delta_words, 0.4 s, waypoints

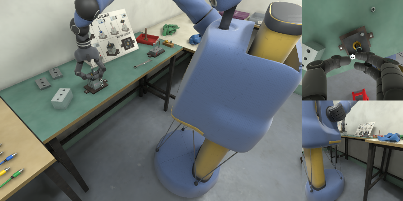R -291 527 715, 0 100 0, 90 0 44, 8, tips 0 -16 159, 15 15 160, -15 14 160. Base. Camera 1420, 3 69 72, 100 -4 0

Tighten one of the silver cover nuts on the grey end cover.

R right 1 away 2 ccw 19 close 6t500502499i500498500m500495500
